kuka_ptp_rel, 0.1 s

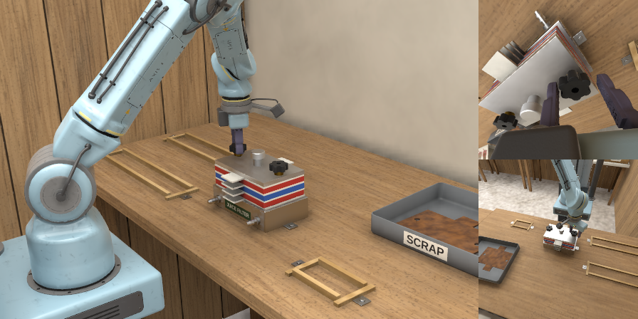R joints 21 37 49 112 -53 57 -120, 510 117 138, 1 0 -100, 43 90 0, 47. Torso joints 522. Base. Camera -273 -1059 634, 52 78 -35, 82 -57 -5

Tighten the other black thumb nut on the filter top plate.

; hold
